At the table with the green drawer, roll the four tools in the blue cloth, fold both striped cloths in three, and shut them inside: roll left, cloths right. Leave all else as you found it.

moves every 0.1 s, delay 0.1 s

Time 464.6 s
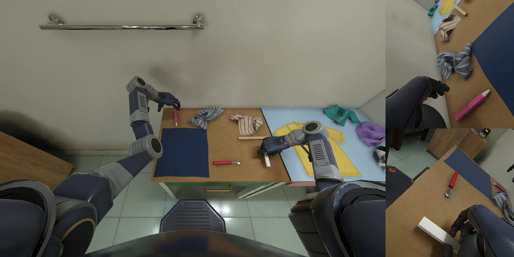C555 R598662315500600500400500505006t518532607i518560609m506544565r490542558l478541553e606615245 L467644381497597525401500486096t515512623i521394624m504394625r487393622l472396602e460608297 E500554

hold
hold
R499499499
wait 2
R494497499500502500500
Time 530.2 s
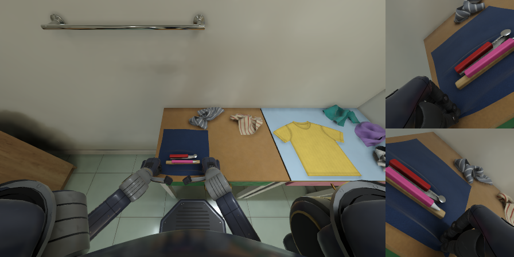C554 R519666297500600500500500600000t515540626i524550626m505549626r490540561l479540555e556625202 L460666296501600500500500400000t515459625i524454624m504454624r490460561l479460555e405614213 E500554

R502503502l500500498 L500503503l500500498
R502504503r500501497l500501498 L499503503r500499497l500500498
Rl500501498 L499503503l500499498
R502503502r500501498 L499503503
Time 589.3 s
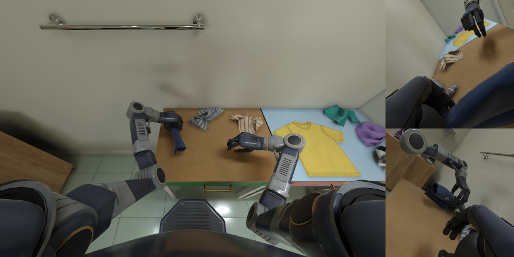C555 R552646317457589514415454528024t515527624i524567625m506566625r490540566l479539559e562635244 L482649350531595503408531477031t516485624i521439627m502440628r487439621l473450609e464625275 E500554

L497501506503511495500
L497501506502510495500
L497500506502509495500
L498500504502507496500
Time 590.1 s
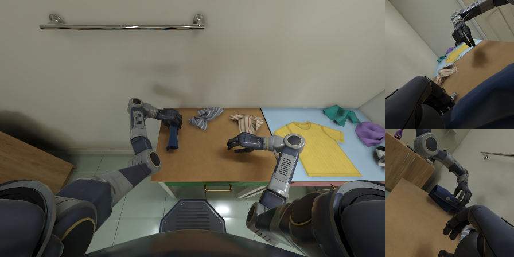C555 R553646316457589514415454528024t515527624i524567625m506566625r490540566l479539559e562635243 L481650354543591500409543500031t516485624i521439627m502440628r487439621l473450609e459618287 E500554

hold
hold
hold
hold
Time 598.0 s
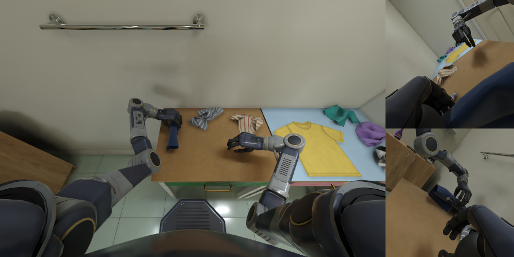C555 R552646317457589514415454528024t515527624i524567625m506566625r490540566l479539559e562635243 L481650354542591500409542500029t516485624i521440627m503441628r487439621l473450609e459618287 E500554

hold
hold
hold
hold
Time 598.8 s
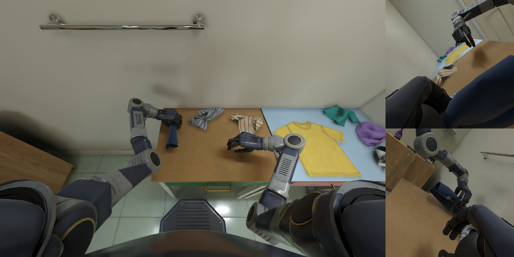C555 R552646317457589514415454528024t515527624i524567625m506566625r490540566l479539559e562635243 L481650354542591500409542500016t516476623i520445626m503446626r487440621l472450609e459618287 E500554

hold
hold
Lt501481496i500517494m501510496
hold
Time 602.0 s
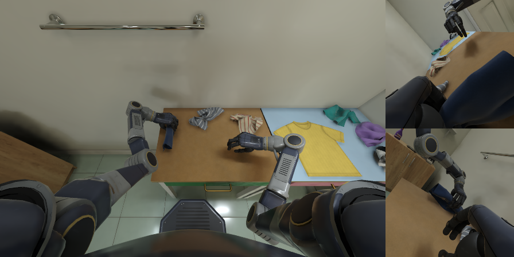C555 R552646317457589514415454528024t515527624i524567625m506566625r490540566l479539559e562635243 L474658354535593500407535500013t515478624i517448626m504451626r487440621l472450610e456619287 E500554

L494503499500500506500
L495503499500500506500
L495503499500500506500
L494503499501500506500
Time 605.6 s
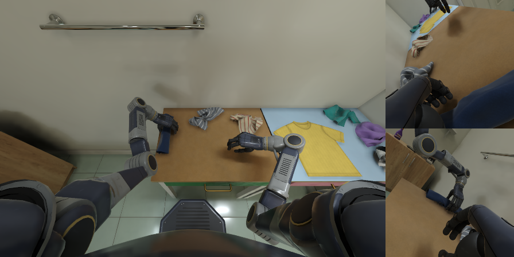C555 R552646317457589514415454528024t515527624i524567625m506566625r490540566l479539559e562635243 L466664354505600500400505500061t515491625i521415625m504416625r487415622l473413609e455620285 E500554

L499492499
L499489499
L500487499
L500487499
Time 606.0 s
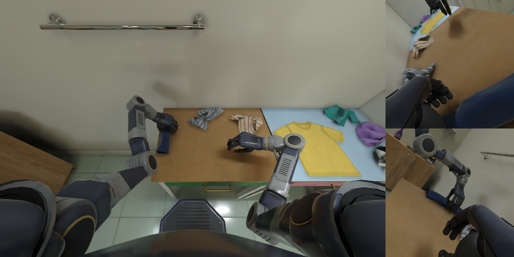C555 R552646317457589514415454528024t515527624i524567625m506566625r490540566l479539559e562635243 L466661354505600500400505500061t515491625i521415625m504416625r487415622l473413609e456620286 E500554

L499486499
L500485498500499501500
L502484497500496501500e507500499
L503483494500493501500e509502496
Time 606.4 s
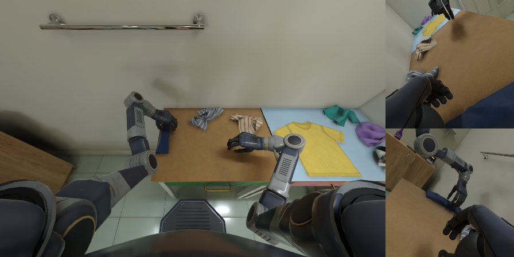C555 R552646317457589514415454528024t515527624i524567625m506566625r490540566l479539559e562635243 L466655354505600500400505499061t515491625i521415625m504416625r487415622l473413609e456619286 E500554

L504482493499491502500
L505482492499490502500
L506482492500489502500
L505483492500490502500
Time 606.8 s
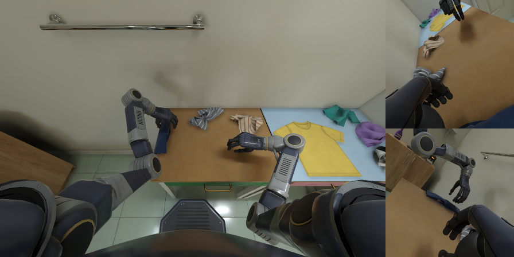C555 R552646317457589514415454528024t515527624i524567625m506566625r490540566l479539559e562635244 L468647351502600500401502486061t515491625i521415625m504416625r487415622l473413609e460621283 E500554

L504487494499493501500
L502492496500495501500
L501496498
hold
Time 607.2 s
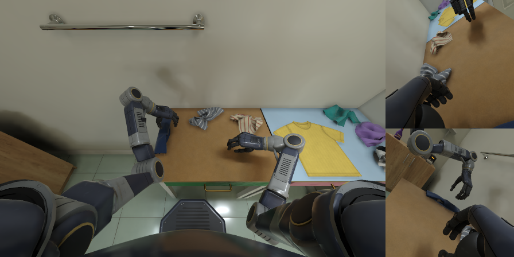C555 R552646317457589514415454528024t515527624i524567625m506566625r490540566l479539559e562635244 L469642349500600500403500475061t515491625i521415625m504416625r487415622l473413609e462622281 E500554

hold
hold
L497502500500502500500t500508500i500492500m500492500r500492500l500493498
L494506502500504500500
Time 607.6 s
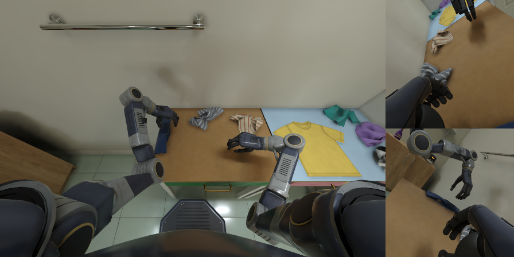C555 R552646317457589514415454528024t515527624i524567625m506566625r490540566l479539559e562635244 L470642349500600500403500475061t515491625i521415625m504415625r487415622l473413609e462622281 E500554

L491509503500505500500
L489512504500507500500
L487513505500509500500
L487513506500509500500
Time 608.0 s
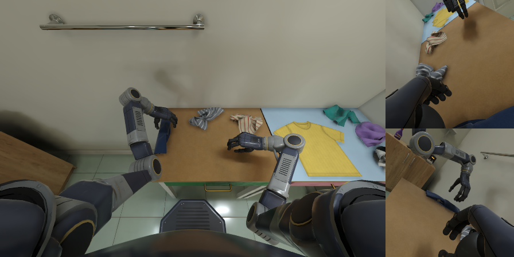C555 R552646317457589514415454528024t515527624i524567625m506566625r490540566l479539559e562635244 L465646351500600500401500484076t515499625i521407625m504408625r487408622l473407607e460621283 E500554

L488513506500508500500
L488514505500508500500
L490513503501507500500
L493511502501505500500
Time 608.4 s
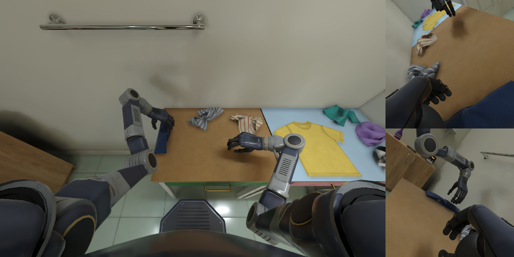C555 R552646317457589514415454528024t515527624i524567625m506566625r490540566l479539559e562635243 L460653354500600499400500497076t515499625i521407625m504408625r487408622l473407607e455619287 E500554

L497510500
L499509500
L500509499
L500510499
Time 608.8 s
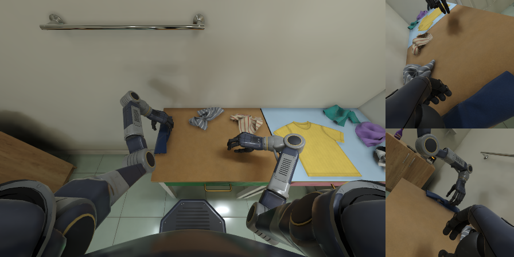C555 R552646317457589514415454528024t515527624i524567625m506566625r490540566l479539559e562635243 L459657355500600500400500500076t515499625i521407625m504408625r487408622l473407607e454618288 E500554

L500510499
L500509499
L500509499
L500508499
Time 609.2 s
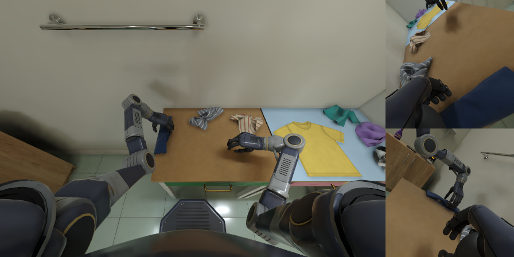C555 R552646317457589514415454528024t515527624i524567625m506566625r490540566l479539559e562635243 L459662355500600500400500500076t515499625i521407625m504408625r487408622l473407607e453619287 E500554

L500506499
L500504499
L500502499
hold
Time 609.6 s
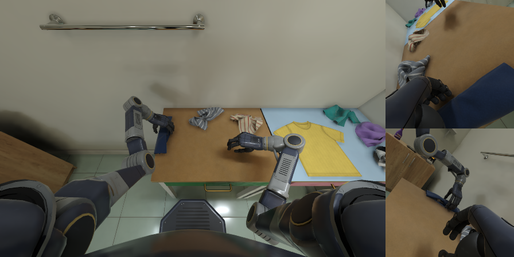C555 R552646317457589514415454528024t515527624i524567625m506566625r490540566l479539559e562635243 L459665355500600500400500500076t515499625i521407625m504408625r487408622l473407607e453619286 E500554

hold
Lt500498500i500504500m500504500r500504500l500509502
Lt500490500i500512500m500512500r500512500l500517502
Li500512500m500512500r500512500l500516501
Lt500491500i500512500m500512500r500512500l500512500
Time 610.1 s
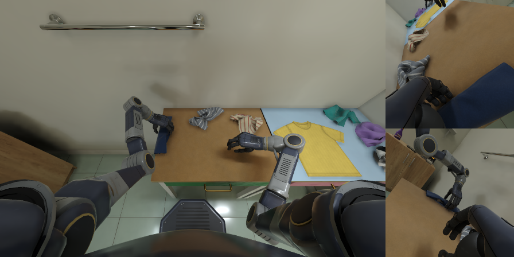C555 R552646317457589514415454528024t515527624i524567625m506566625r490540566l479539559e562635243 L459665355500600500400500500063t515493625i521415625m504416625r487415622l473420609e453619286 E500554

Lt500491500i500512500m500512500r500512500l500504500
Lt500491500i500511500m500511500r500511500l500504500
Lt500491500i500505500m500505500r500505500
Lt500500499i500502499m500501499r500505500l500504500
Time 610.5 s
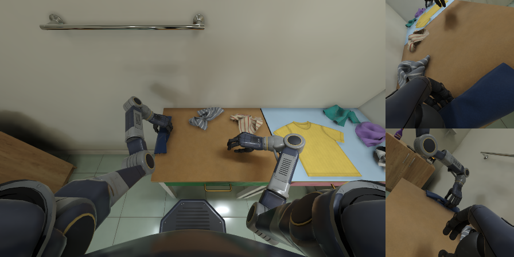C555 R553646317457589514415454528024t515527624i524567625m506566625r490540566l479539559e562635243 L459665355500600500400500500046t515488625i521427626m504427626r487428622l473428609e453619286 E500554

Lt500494499i499505499m500503499r500506500l500504500
Lt500493499m500504499l500504500
hold
hold
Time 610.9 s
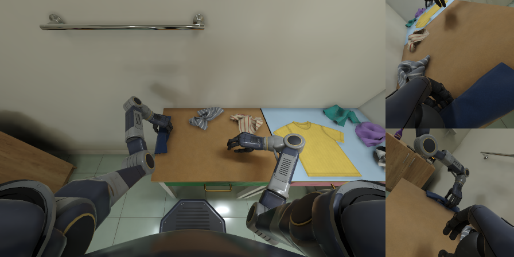C555 R552646317457589514415454528024t515527624i524567625m506566625r490540566l479539559e562635243 L459665355500600500400500500046t515489625i521428625m504429625r487431623l473432609e453619286 E500554

Lr501504499
hold
hold
Lt500491499i500505499
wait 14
L500498499
L501497499
L502495499
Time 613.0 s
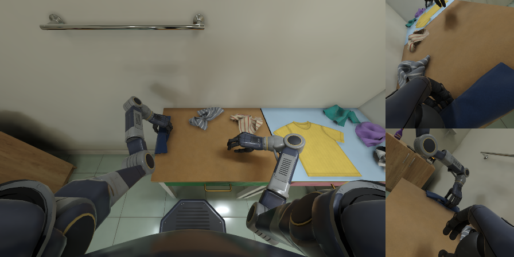C555 R552646317457589514415454528024t515527624i524567625m506566625r490540566l479539559e562635243 L459665355500600500400500500046t516489624i521428625m504429625r487431622l473433609e453619286 E500554

L504493498
L505492498
L506492497500498500500
L508491495500495500500
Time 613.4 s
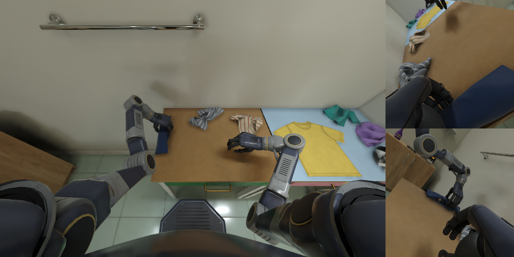C555 R553646316457589514415454528024t515527624i524567625m506566625r490540566l479539559e562635243 L461662354500600500400500500046t516489624i521428625m504429625r487432622l473433609e454619286 E500554

L511491494500493500500
L513491493500490500500
L515491492500488500500
L516491491500488499500
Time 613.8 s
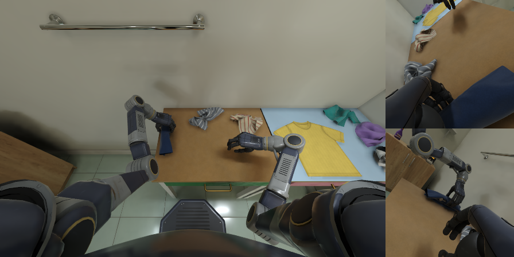C555 R553646317457589514415454528024t515527624i524567625m506566625r490540566l479539559e562635243 L465659352500600500401499489046t516489624i521428625m504429625r487432622l473433609e457622282 E500554

L516491491500487499500e512508484
L515491492500487500500
L515492492500488500500
L514492491500488500500
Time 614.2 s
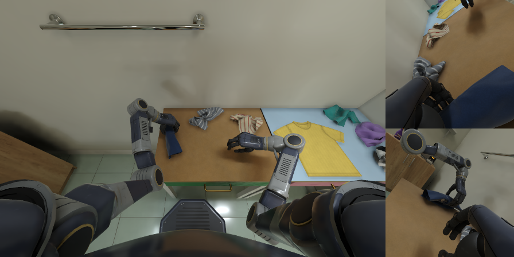C555 R552646317457589514415454528024t515527624i524567625m506566625r490540566l479539559e562635244 L472655349500600500405500470046t516489624i521428625m504429625r487432622l473433609e462626274 E500554

L512493489500487500500
L509496487500487500500
L507497485500488500500
L506498485500488500500
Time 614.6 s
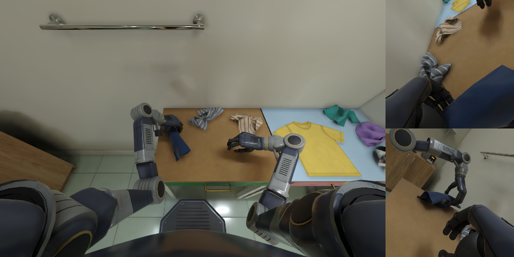C555 R552646317457589514415454528024t515527624i524567625m506566625r490540566l479539559e562635244 L478652344500600500413500451046t516489624i521428625m504429625r487432622l473433609e464630265 E500554

L505498485500488500500
L505498485500488500500
L505498485500487500500
L506498485500487500500
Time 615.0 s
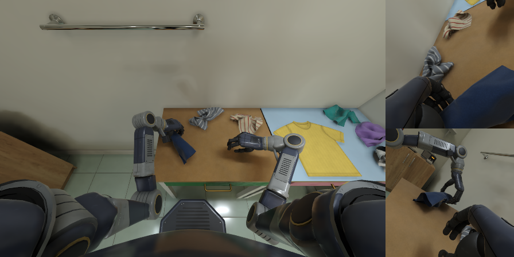C555 R552646317457589514415454528024t515527624i524567625m506566625r490540566l479539559e562635244 L481652338500600500423500436046t516489624i521428625m504429625r487432622l473433609e462633255 E500554

L506498484500488500500
L505498484500488500500
L505498485500488500500
L506498485500487500500
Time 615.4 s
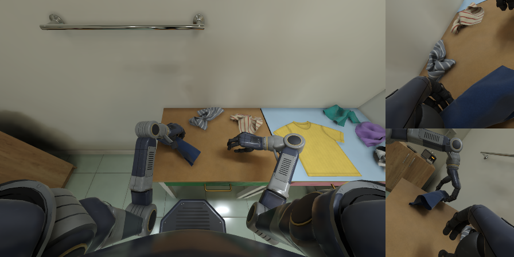C555 R552646317457589514415454528024t515527624i524567625m506566625r490540566l479539559e562635244 L483651331500600500438500422046t516489624i521428625m504429625r487432622l473433609e457635245 E500554

L506498485500487500500
L506498485500488500500
L505498484500488500500
L505497485500487500500
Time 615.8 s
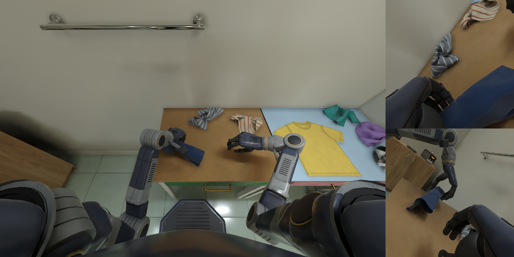C555 R552646317457589514415454528024t515527624i524567625m506566625r490540566l479539559e562635244 L486650325500600500454500411046t516489624i521428625m504430625r487432622l473433609e452636238 E500554

L506497485500487500500
L506498485500488500500
L505498485500488500500
L505498484500487500500
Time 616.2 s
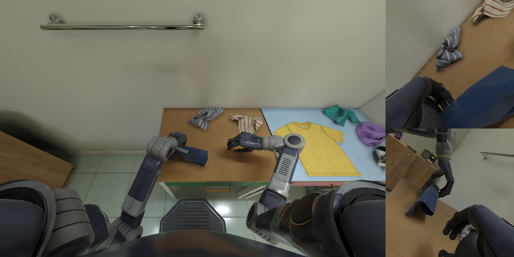C555 R552646317457589514415454528024t515527624i524567625m506566625r490540566l479539559e562635244 L488650319500600500470500405046t516489624i521428625m504430625r487432622l473433609e446636234 E500554

L505498484500487500500
L506498486500488500500
L505498487499490500500
L503499490499492500500
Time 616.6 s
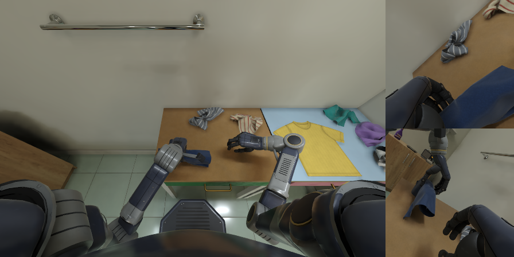C555 R552646317457589514415454528024t515527624i524567625m506566625r490540566l479539559e562635244 L490649313500600500489500401046t516489624i521428625m504430625r487432622l473433609e443635233 E500554

L502499493500495500500
hold
hold
hold
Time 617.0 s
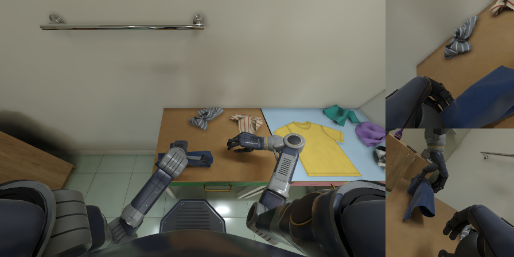C555 R552646317457589514415454528024t515527624i524567625m506566625r490540566l479539559e562635244 L492649309500600500500500400046t516489624i521428625m504430625r487432622l473433609e443635234 E500554

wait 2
L500501499499500500500
L500503500
L500505500498500500500
L499507500497500500500
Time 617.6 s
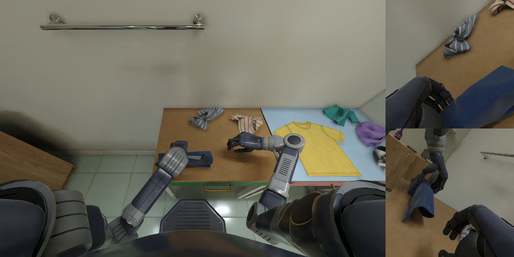C555 R552646317457589514415454528024t515527624i524567625m506566625r490540566l479539559e562635244 L492650310500600499499499400046t516489624i521428625m504430625r487432622l473433609e443635234 E500554

L499507501497499500500
L500507501497499500500
L500507501497500500500
L499507501497501500500
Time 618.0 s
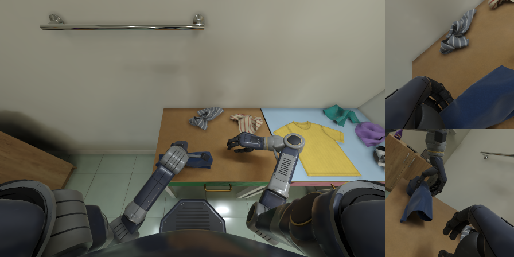C555 R552646317457589514415454528024t515527624i524567625m506566625r490540566l479539559e562635244 L492653310500600494500494400046t516489624i521428625m504430625r487432622l473433609e445635235 E500554

L499506502
L500506504
L500505505
L499505505
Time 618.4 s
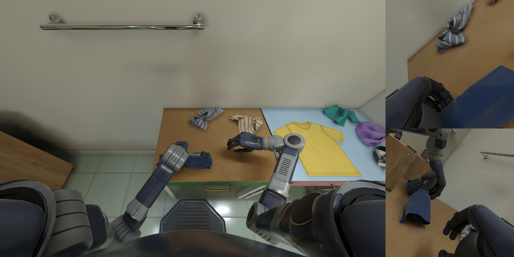C555 R552646317457589514415454528024t515527624i524567625m506566625r490540566l479539559e562635244 L492656311500600491499491400046t516489624i521428625m504430625r487432622l473433609e445636235 E500554

L499505505
L500505504
L500505505
L500505505
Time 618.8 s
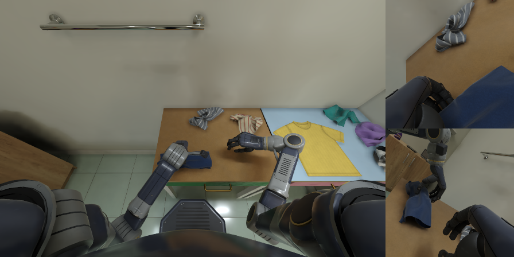C555 R552646317457589514415454528024t515527624i524567625m506566625r490540566l479539559e562635244 L492659314500600491500491400046t516489624i521428625m504430625r487432622l473433609e446636235 E500554

L500504505501500500500
L499504505502500500500
L499504504503499500500
L499505504504499500500
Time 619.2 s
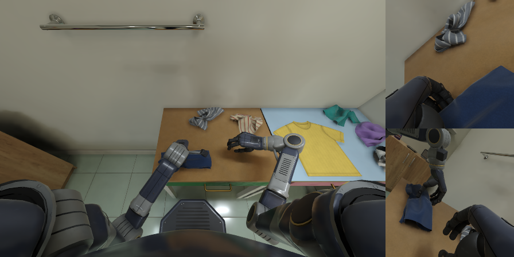C555 R552646317457589514415454528024t515527624i524567625m506566625r490540566l479539559e562635244 L492661317500600492499492400046t516489624i521428625m504430625r487432622l473433609e447636236 E500554

L500505504504500500500
L500504504504500500500
L500503504503500500500
L499503503
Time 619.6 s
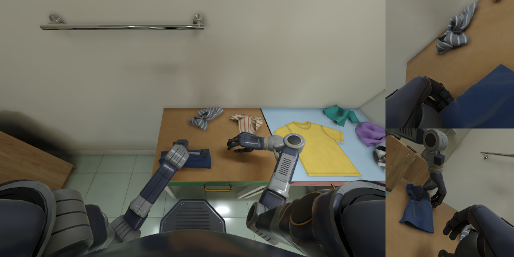C555 R552646317457589514415454528024t515527624i524567625m506566625r490540566l479539559e562635244 L492664319500600498500498400046t516490624i521428625m504430625r487433622l473433609e445635235 E500554

L499501501501500500500
hold
hold
hold
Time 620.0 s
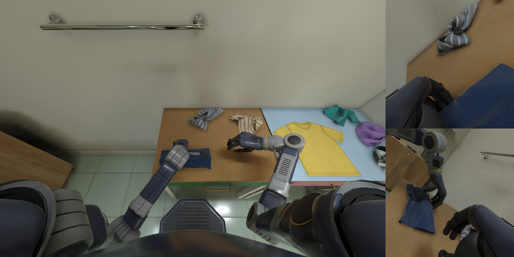C555 R552646317457589514415454528024t515527624i524567625m506566625r490540566l479539559e562635244 L492664320500600500500500400046t516490624i521428625m504430625r487432622l473433609e445635234 E500554

hold
Lt499493500i500501500m500498500r500498500l499496501
Lt499498500i500493500m500491500r500489500l499488501
Lt499501500i500488500m500487500r500485499l500484500
Lt500503500i500489500m500489500r500488499l501488499
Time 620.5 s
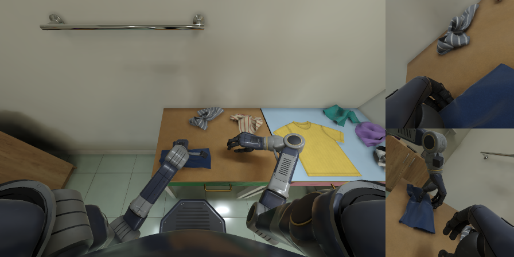C555 R552646317457589514415454528024t515527624i524567625m506566625r490540566l479539559e562635244 L492664320500600500500500400047t515488624i521426626m504427625r487429622l472428610e445635234 E500554

Li500494500r500492499l501492499
hold
hold
hold
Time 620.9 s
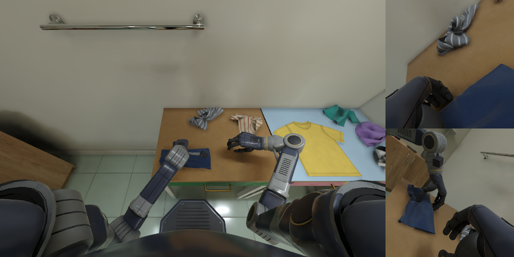C555 R552646317457589514415454528024t515527624i524567625m506566625r490540566l479539559e562635244 L492664320500600500500500400060t515491624i521416626m504416625r487415621l473414609e445635234 E500554

hold
hold
R498499499499502499500 L500499499
R497499498499504498500 L500497499
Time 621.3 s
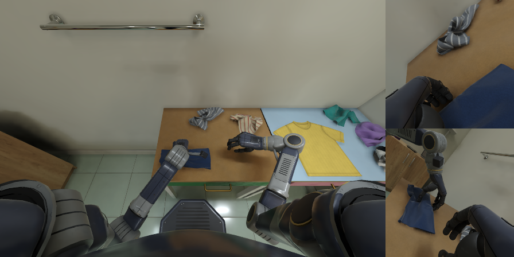C555 R552646317457589514415455528024t515527624i524567625m506566625r490540566l479539559e562635244 L492664320500600500500500400060t515491624i521416626m504416625r487415621l473414609e445635234 E500554

R495499496498507497500 L499494499
R493499495497511496500 L499492499
R491499495497513495500 L499491499
R491499495496513495500 L500491499
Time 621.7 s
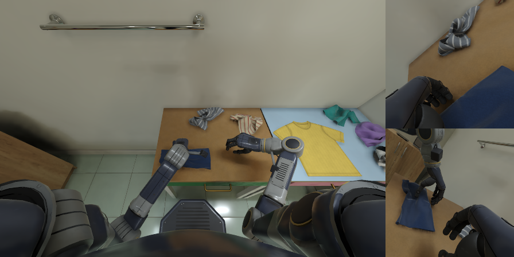C555 R550646316464592516418460541024t515527624i524567625m506566625r490540566l479539559e557636240 L492662320500600500500500400060t515491624i521416626m504416625r487415621l473414609e445635235 E500554

R491499496496513495500 L500491499
R491499496497514495500 L500490500
R491499495497514495500 L499490500
R491499495496514495500 L498491498
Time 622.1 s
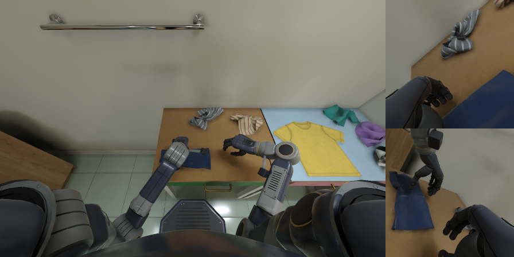C555 R547646314475595517426470560024t515527624i524567625m506566625r490540566l479539559e549635232 L492658320500600500500500400060t515491624i521416626m504416625r487415621l473414609e447636236 E500554

R491499496496514495500 L495492497
R491500496496513495500 L491493496
R490500495496513495500 L487494494
R488500495497514495500 L484495493
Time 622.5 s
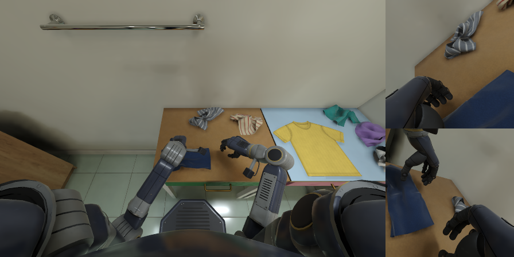C555 R543647313485598515438479576024t515527624i524567625m506566625r490540566l479539559e543633224 L489654319500600500500500400060t515491624i521416626m504416625r487415621l473414609e447636236 E500554

R485500495497514496500 L483496492
R484500495496514498500 L482496492
R483501496496514499500e491493484 L482495492
R482502496496514499500 L484495492
